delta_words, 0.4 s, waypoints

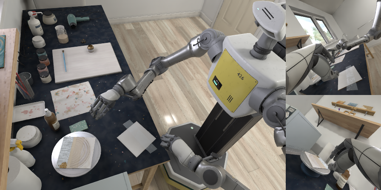R -144 780 502, -48 67 -57, -41 -74 -53, 18, tips 16 33 135, 25 68 136, 6 68 136, -11 69 132. L 173 760 369, -42 77 47, 59 63 -50, 19, tips 15 -26 134, 16 -76 135, 7 -47 80, -11 -43 71. Camera 927, 7 76 64, 100 -9 0

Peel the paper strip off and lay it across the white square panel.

R left 27 up 57 away 47 tipaway 6 cw 8 tipright 7 close 1t500500500r500500500 L right 0 tipaway 0 close 1t500500500i500500500m500500500r500500500
